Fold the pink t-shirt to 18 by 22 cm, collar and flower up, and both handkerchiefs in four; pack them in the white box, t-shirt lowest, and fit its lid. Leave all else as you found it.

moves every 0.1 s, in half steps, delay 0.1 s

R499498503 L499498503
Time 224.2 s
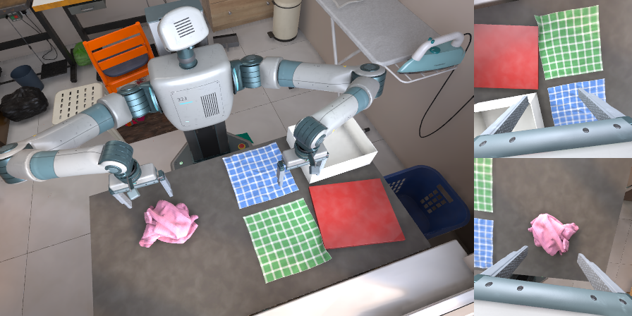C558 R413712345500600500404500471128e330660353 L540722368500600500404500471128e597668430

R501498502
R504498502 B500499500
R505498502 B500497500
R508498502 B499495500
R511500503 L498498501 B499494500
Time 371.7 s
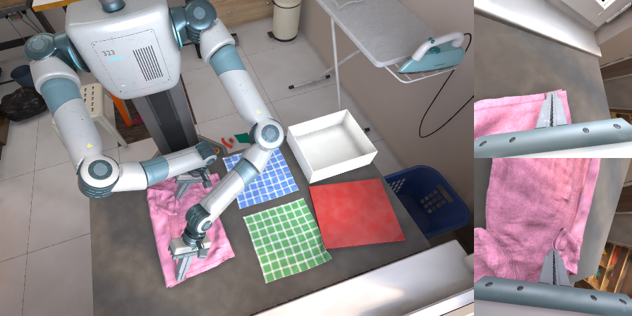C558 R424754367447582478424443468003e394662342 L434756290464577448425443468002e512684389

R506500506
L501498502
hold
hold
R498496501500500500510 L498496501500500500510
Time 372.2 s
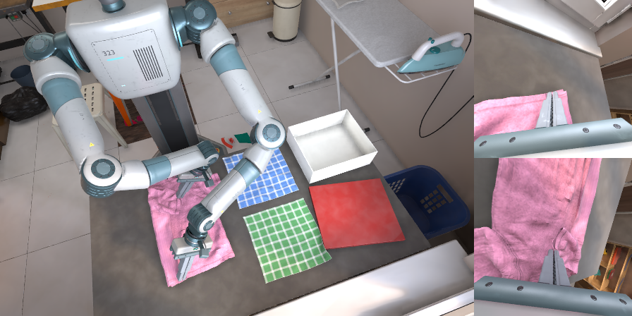C558 R425755367447582478424443468003e395662342 L435756290464577448425443468002e512684390

R498494501500500500512 L498494501500500500512
R498492501 L499492503
R498492501498500501508 L499494503500500500508
R498492501 L498492501
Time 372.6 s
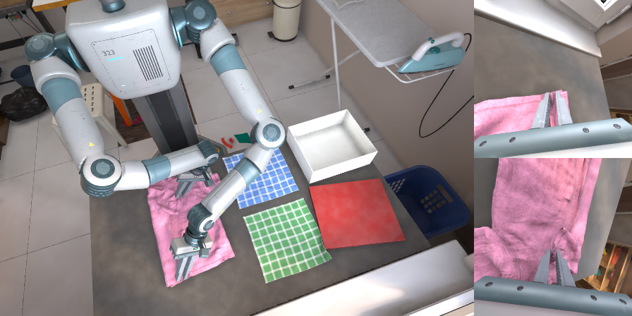C558 R425754367447582478425443468015e395661342 L435755290463577448425443468014e512684390

L498494501
R498494501
R499494503 L499494503
R506484506 L503484510
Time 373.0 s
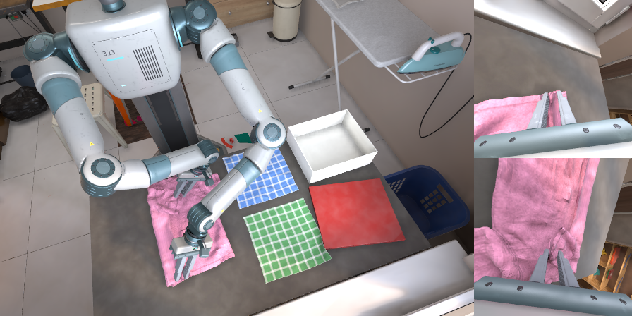C558 R425753367447582478425442468023e396661342 L435754290463577448425442468022e513684390

R514472508 L510472517
R520464511 L514464524
R524460514 L519462526e533480509
R524460514 L519462526e533476509
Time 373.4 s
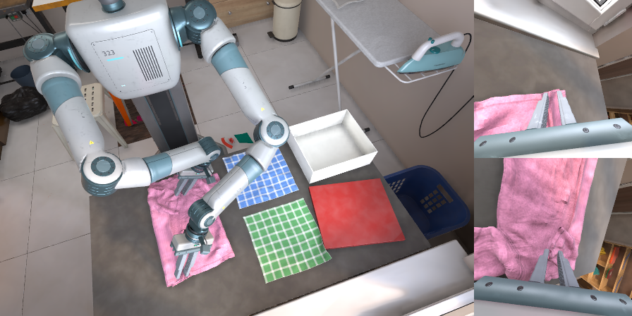C558 R427749368447582478425442468023e397659342 L437751293463577448425443468022e516682391

R524460514501500497500 L524462523501500497500
R526460517504500491500 L532464523506500490500
R526462522508500482500 L541462523509502483500
R529460523510500476500 L545462523513502479500
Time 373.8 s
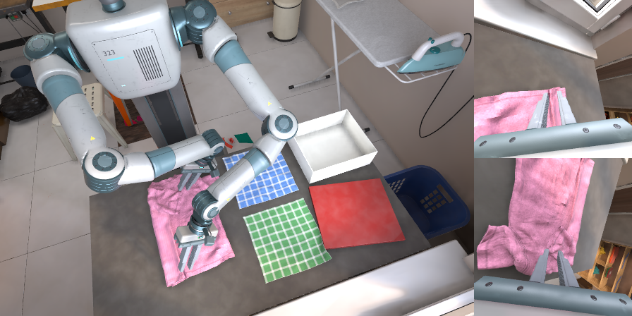C558 R432742371448583478424444467023e400655343 L442744297465578448424444467022e522678393

R530462524510500473500 L551464522514502476500
R531462526511500475500 L553464521516502475500
R532464528511500475500 L556466521516502475500
R535468529511500475500 L556468521516502475500e508446482
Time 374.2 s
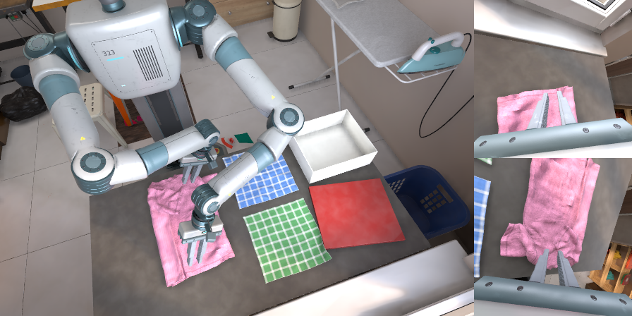C558 R438735376463592485416460464023e396650339 L452737301477587456416460464022e526667391

R536474530510500473503 L553476521516502475500e504450482
R536482530510500476500 L550484520515502478500
R538490531511502478504 L549492521514502480503
R540500530510502481500 L549500521515500482500
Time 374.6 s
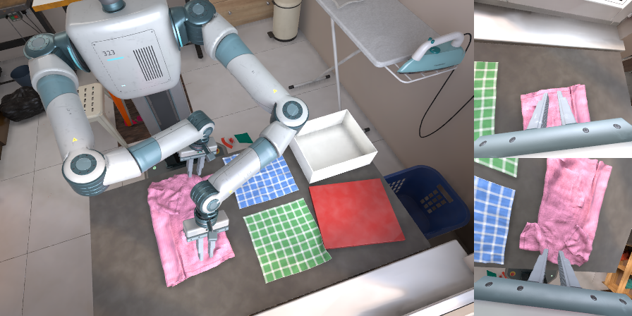C558 R444731380476597490411474462026e393649338 L461734304488592464411474463022e527660389

R543506531510500481503 L546504520515500482500
R544510533507500480500 L543506519515500482500
R544512533507500480504 L541510520515502482503
R542512534507500480500 L541512520515502482500
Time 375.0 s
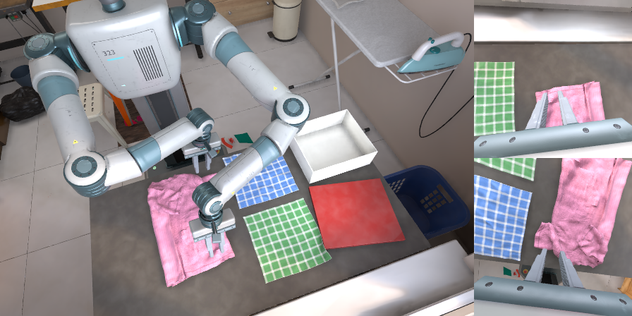C558 R452732386488599495409487461032e393652338 L470734307498596472409487461025e528657388

R541510532507500480500 L540510519513500483500
R528506521506500485500 L527506512509500488500
R513502511
hold
